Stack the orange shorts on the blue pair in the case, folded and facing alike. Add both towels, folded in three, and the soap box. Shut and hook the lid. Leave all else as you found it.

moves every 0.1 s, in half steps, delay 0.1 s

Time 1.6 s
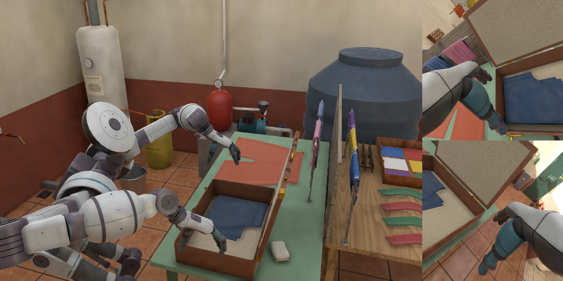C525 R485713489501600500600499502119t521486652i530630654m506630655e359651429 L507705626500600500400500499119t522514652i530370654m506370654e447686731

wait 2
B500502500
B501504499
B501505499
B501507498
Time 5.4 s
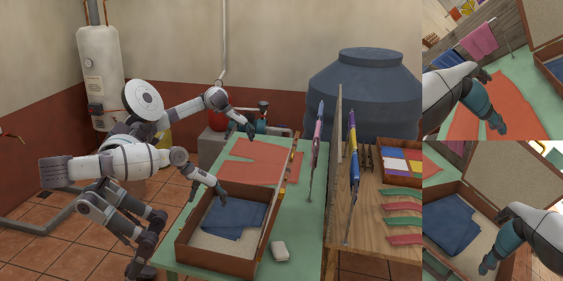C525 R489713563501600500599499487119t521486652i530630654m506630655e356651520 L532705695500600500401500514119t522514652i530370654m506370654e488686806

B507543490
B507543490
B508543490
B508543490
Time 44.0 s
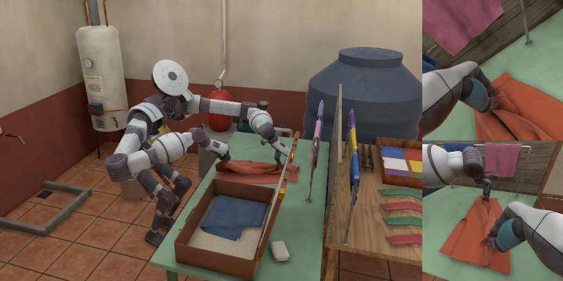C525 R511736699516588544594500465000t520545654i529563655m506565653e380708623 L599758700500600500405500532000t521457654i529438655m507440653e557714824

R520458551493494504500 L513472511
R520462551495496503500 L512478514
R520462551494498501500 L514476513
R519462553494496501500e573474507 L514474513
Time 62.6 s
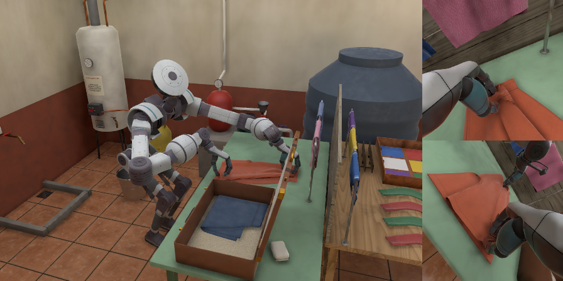C525 R507760695500595469600500499024t522534653i530579655m506579654e405714624 L608763698498599485402500518023t521465653i530422655m506422655e553735821

Rt500504500i500494500m500495500 Lt500496500i500505500m500506500
Rt500504500i500494500m500495500 Lt500496500i500505500m500506500
Rt500504500i500494499m500495500 Lt500496500i500505500m500506500
Rt500504500i500493499m500495500 Lt500495500i500506500m500506499
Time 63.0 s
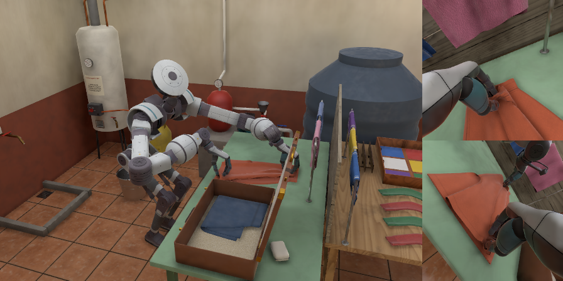C525 R507760695500595469600500499014t522539653i530574655m506573654e405714624 L608763698498599485402500518013t522461653i530428655m506429655e553735821

Rt500504500i500493499m500495500 Lt500495500i500506500m500506499
Rt500504500m500495500 Lt500494500i500506500m500506500
Rt499504500i500494500m500495500 Lt500494500i500507500m500505500
Rt499504500i500494500m500495500 Lt499493500i500507499m500506500
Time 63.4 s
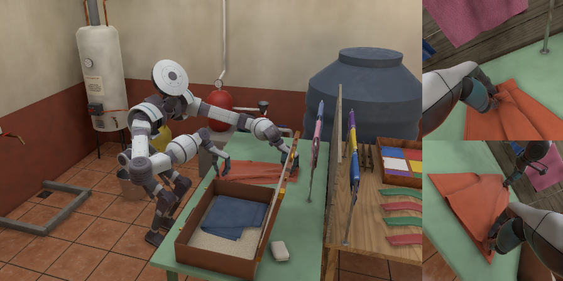C525 R507760695500595469600500499005t522543653i530570655m506568655e405714624 L607763698497599485402500518004t522458654i530433655m506435655e553735821

Rt500504500i500493500m500495500 Lt499492499
Rt500505500i500494499m500495500 Lt500490497i500506498m500504498
Rt500506500 Lt501478493i499514495m501508496
Rt500507500 Lt503468488i498521491m501511494
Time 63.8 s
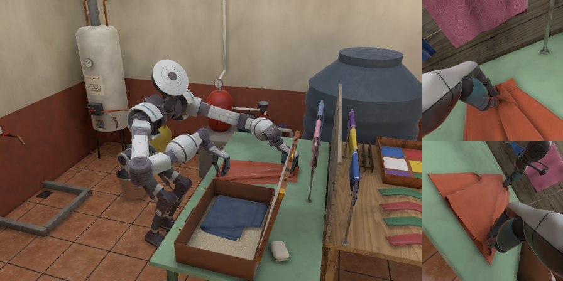C525 R507760695500595469600500499000t521545654i530564655m505564656e405714624 L607763698497599485402500518000t522456654i530436655m505438655e553735821

Rt501509497i500492497m501495497 Lt503465486i498524490m501511494
Rt502521492i499485494m501491495
Rt503532486i498477490m501488493
Rt504534486i498477490m501488494
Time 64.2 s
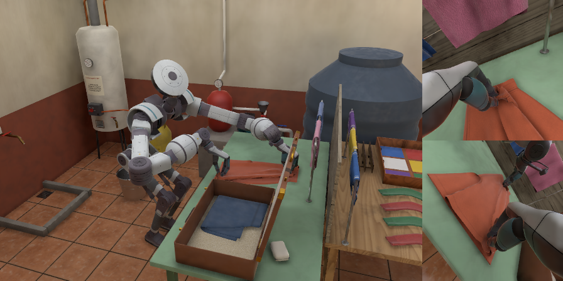C525 R507760695500595469600500499000t522547654i530563655m506562655e405714624 L607763698497599485402500518000t521455654i530437655m505442653e553735821

hold
hold
Rm501489494
hold
hold
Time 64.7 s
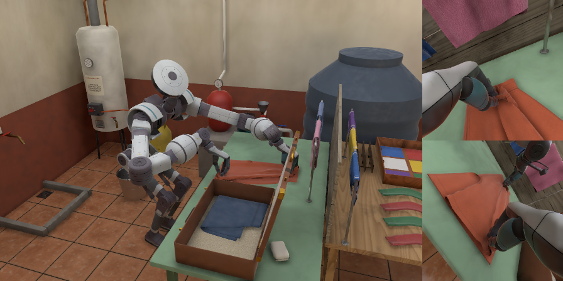C525 R507760695500595469600500499000t521547654i530562655m505561655e405714624 L607763698497599485402500518000t521455654i530437655m505442653e553735821

Ri498478490
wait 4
R499496498504500500500 L500498500504500500500
R499494498509502500500 L501496497506502499500
R498490496513504500500 L502492495510502497500
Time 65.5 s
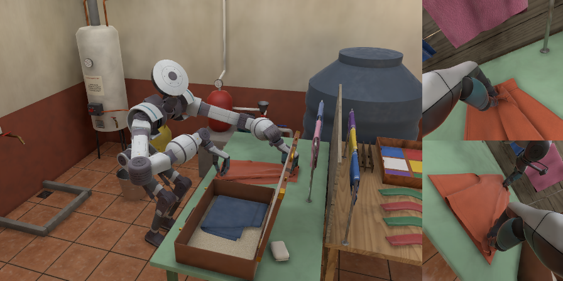C525 R507760695500596470600500499000t521547654i531562655m504561655e404714624 L608763698497599486402500518000t521455654i530437655m505442653e553735821

R497488495517504498500 L501490493514502497500
R498484492520506499500 L500484491518502495500
R498482492521506498500 L500482491520504494500
R498482492523506497500 L502484490521504496500
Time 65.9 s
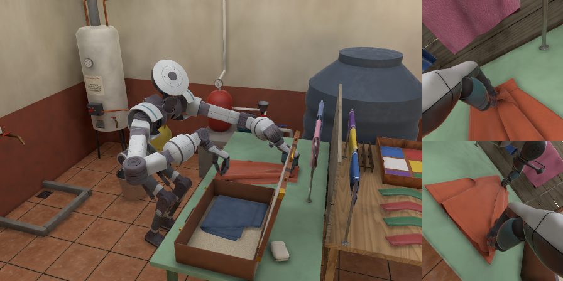C525 R507757694500599484600499495000t521547654i531562655m504561655e397713623 L608760697500600498402501521000t521455654i530437655m505442653e553729814

R496484493524506499500 L503486492521504496500
R495484491524506499500e458488497 L502486490520504494500
R495484491523506497500 L502484490520502494500
R496482493523506497500 L501486488521502496500
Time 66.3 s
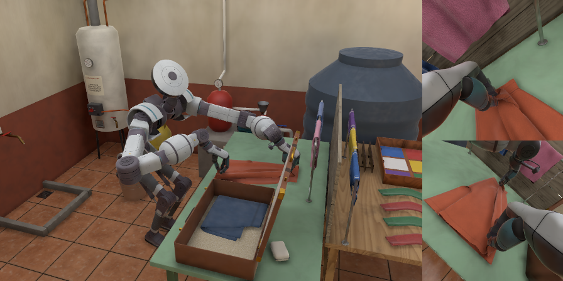C525 R506754693501600499600499492000t521547654i531562655m504561655e391712623 L608757696503599511403501523000t521455654i530437655m505442653e553725808

R495484491524506499500 L501486488520504494500
R495484491524506499500 L501490488520504494500e495468464
R494486492524506499500 L503490489520504494500
R495484494523506497500 L502488490520504494500
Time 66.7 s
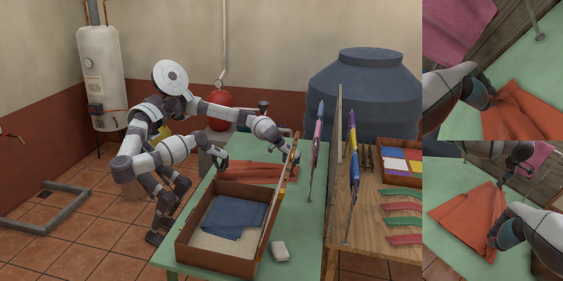C525 R506750693502599515599499488000t521547654i531562655m504561655e383711623 L608755694507597525403500525000t521455654i530437655m505442653e552719800

R494486492523506497500 L502490490520504494500
R494486492523506497500 L502490487520504494500
R494486492523506497500 L503492489519504493500
R494486492522506495500 L501492488520504492500
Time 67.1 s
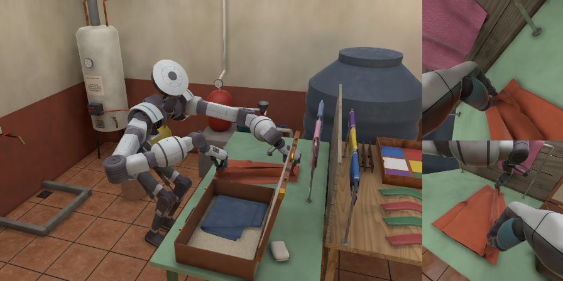C525 R505747692506594533599499484000t521547654i531561655m504561655e374710624 L609752692511591539404500528000t521455654i530437655m505442653e549713790

R494488492524506494500 L502492490520504492500
R494488492524506494500 L501492488519504493500
R494488492522506495500 L502492487519504493500
R493488495523506497500 L502494486520504492500
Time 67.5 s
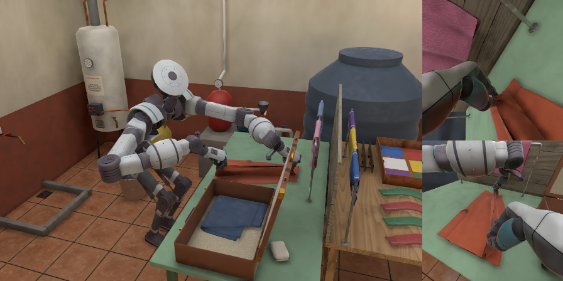C525 R505744691511588546598498481000t521547654i531561655m504562655e368710624 L609751690516585550405500530000t521455654i530437655m505442653e547711784

R492488493523506497500 L502494486520504492500
R491488491524506494500 L502494487519504493500
R492488493524506494500 L502494487519506493500
R492488493522506495500 L502496487518506491500
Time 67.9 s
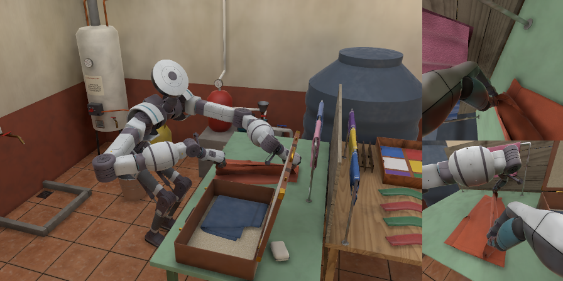C525 R504741690516579559597497477000t521548654i531561655m504562656e361710626 L609749688521577561405500532000t521455654i530437655m505442653e543708776

R493488495523506497500 L503496485520506490500
R492490493523506497500 L503496485520504492500
R492490493522506495500 L502496486520504492500
R492490493522506495500t505532486 L502498486519506493500
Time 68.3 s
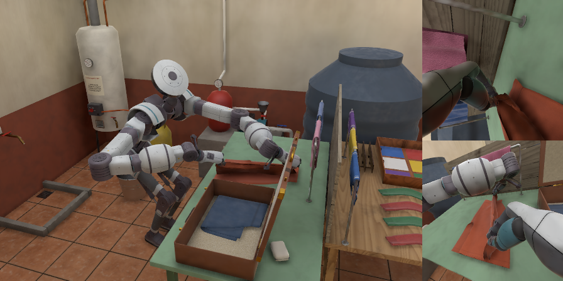C525 R503738690521568570596498473000t520548654i531561655m504563656e356709627 L609747685527566570406500535000t521455654i530437655m505442653e538707768

R493490495522504495500 L502500487519506493500
R493492495523504497500 L505500488519506493500
R493492495519504497500 L504500487517506493500
R493494495515504499500 L504500491512504494500
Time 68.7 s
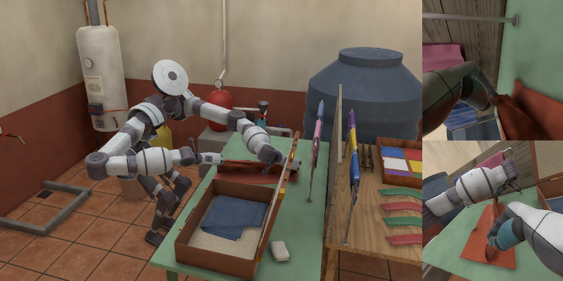C525 R503735689526554580595499469000t519549653i531561655m504564656e351708628 L609746682532554578408499539000t521455654i530437655m505442653e531707759

R493494499511502499500 L503500494508502494500
R496498500
R496500500503500501500
L506502503500502500500
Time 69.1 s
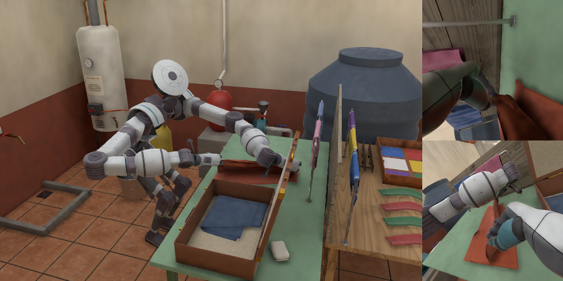C525 R502734688528550582595499468000t519549653i531561654m504565657e349708629 L609746682534550580408500539000t521455654i530437655m505442653e529707756

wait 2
R496502502
hold
R497498508 L506500503
R501490515 L507496510e513490516
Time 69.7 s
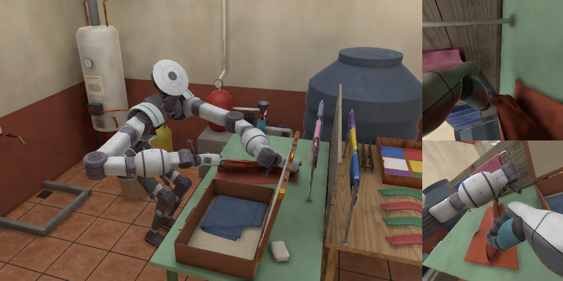C525 R502734688528550582595499468000t519549653i531561654m504565657e349708629 L609746682534550580408500539000t521455654i530437655m505442653e529707756

R505482527 L509490518
R509474538 L514484527
R513468547e527498491 L514484531
R516464553e537494490 L516482535
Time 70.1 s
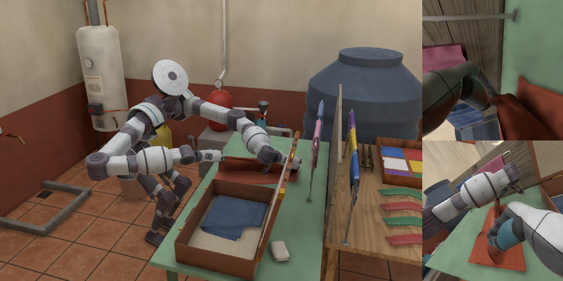C525 R504730694528550582595499468000t519549653i531561654m504564657e352709628 L610743685534550580408500539000t521455654i530437655m505442653e532705760

R516464557e542500490 L516482535
R517464559 L514480536
R517464559 L514480536
R517464559 L514480536
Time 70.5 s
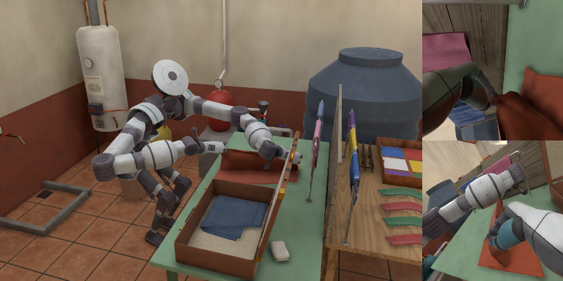C525 R508722705528550582595500468000t519549653i531561654m504564656e360709626 L612739692534550580408500539000t521455654i530437655m505442653e538703768

R517466559 L514480536
R519466558 L514480536
R520466560e566498493 L514482536
R518468561 L514484536
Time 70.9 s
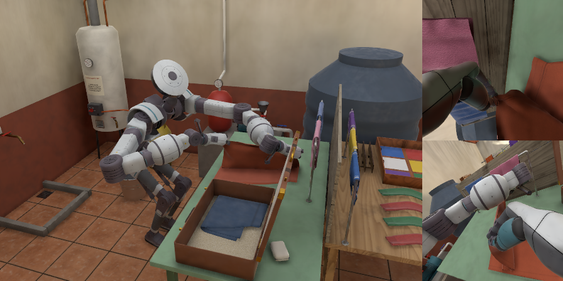C525 R512715717528550582595500468000t519549653i531561654m504564656e371710624 L615735699534550580408500539000t521455654i530437655m505442653e543700776

R518468561 L514482536
R518470561500498500500 L514482536e518484538
R519470562 L512482536e518482538
R519470562 L512482536
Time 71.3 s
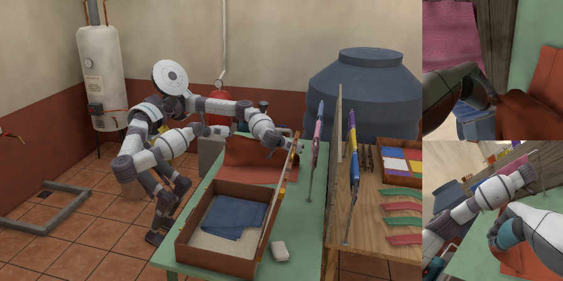C525 R516708731527550582595500468000t519549653i531561654m504564656e389710623 L617731707534550580408500540000t521455654i530437655m505442653e548697785

R519470562 L512484536
R521472561e580492506 L514486536
R521472561 L514486536
R519472562 L512484536
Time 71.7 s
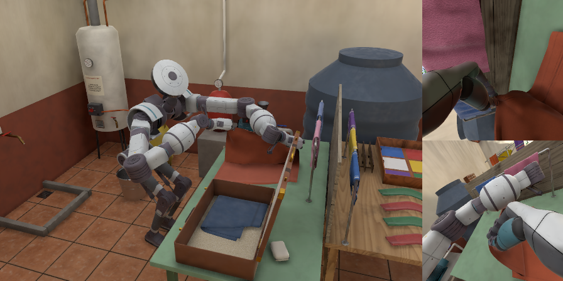C525 R521702743528550582595500468000t519549653i531561654m504564656e406709624 L620727715534550580408500539000t521455654i530437655m505442653e551695793

R518474561 L511484535
R518476556 L512486532
R515482546e559486514 L511490526
R510486536e545486513 L507492519
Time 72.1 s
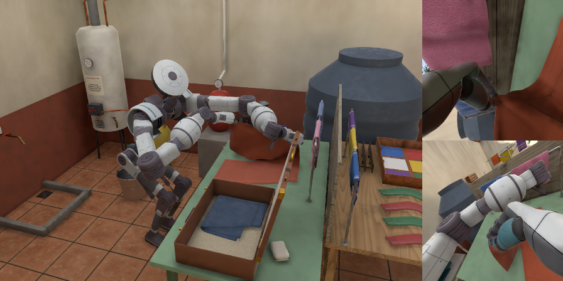C525 R524698753527550582595500468000t519549653i531561654m504564656e418709627 L622724721534550580408500539000t521455654i530437655m505442653e553694798

R505490522 L504496512
hold
hold
hold
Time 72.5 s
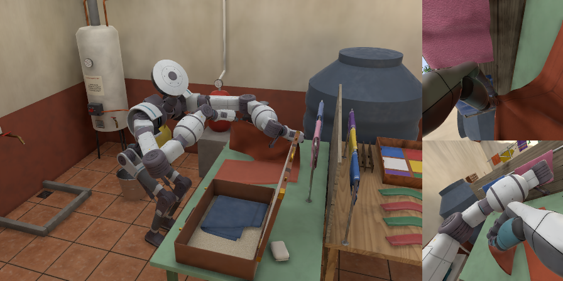C525 R525696757528550582595500468000t519549653i531561654m504564656e424707628 L623724723534550580408500539000t521455654i530437655m505442653e554694801

R495506496 L500506496
R494514488 L498510492
R490526476 L496516484
R486532469 L493520479
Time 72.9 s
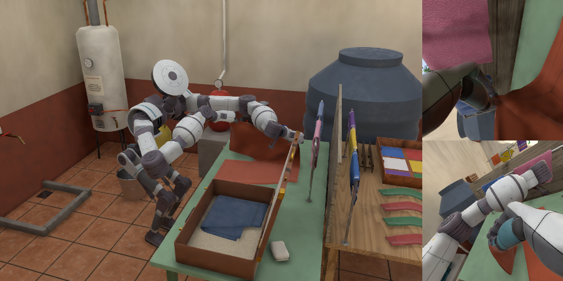C525 R525698755528550582595499468000t519549653i531561654m504564656e423708628 L622725722534550580408500539000t521455654i530437655m505442653e553694800

R485538463503500501500 L492524475
R485542458 L494524476e493506481
R482544457 L494526476
R482544457 L493526474
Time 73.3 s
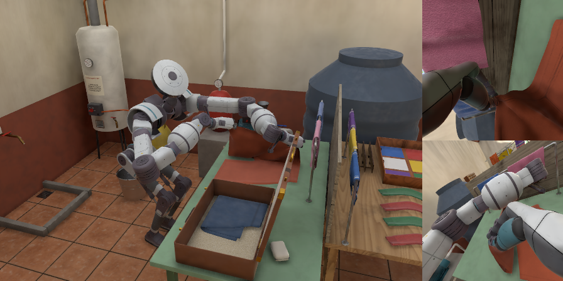C525 R522708746528549583595500468000t519549653i531561654m504564656e408713625 L621730717534550580408500539000t521455654i530437655m505442653e552696794

R482544457502500499500 L492528475
R484544456e431506493 L492526475
R484542456 L493526474
R483540455 L493524474
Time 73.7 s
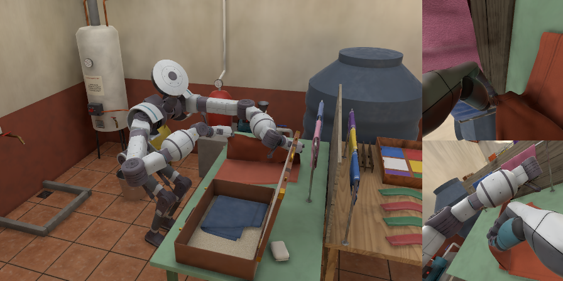C525 R518716737528548583595499468000t519549653i531561654m504564656e394715623 L619735711534550580408500539000t521455654i530437655m505442653e550700789

R481544456503500501500 L492526475
R483544455 L493526474
R484542456 L493526474
R484542456 L493526474
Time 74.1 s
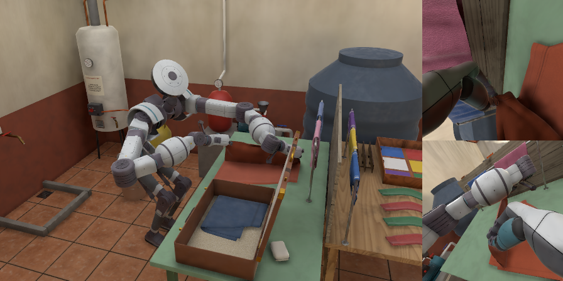C525 R516724729528547583595500468000t519549653i531561654m504564656e384716623 L617740707534550580408500539000t521455654i530437655m505442653e548702785

R484544456 L494524476
R483542455500502500500 L493524474500504500500
R481542456500504500500 L493526474
R481542456 L492526475
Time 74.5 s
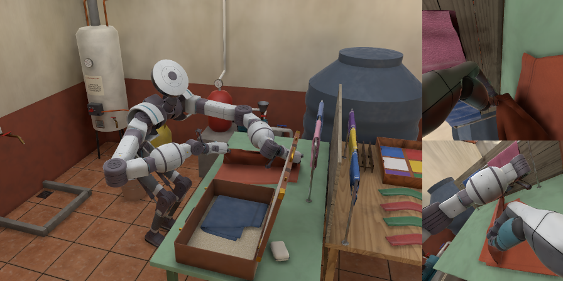C525 R513733719529547583595499467000t519549653i531561654m504564656e374716624 L616745701535550580408499540000t521455654i530437655m505442653e545705779

R482542457499504503500 L493524474499502498500e486506478
R483542455 L494524476499504498500
R482542457498504501500 L493524474
R481542456 L494524476500504500500
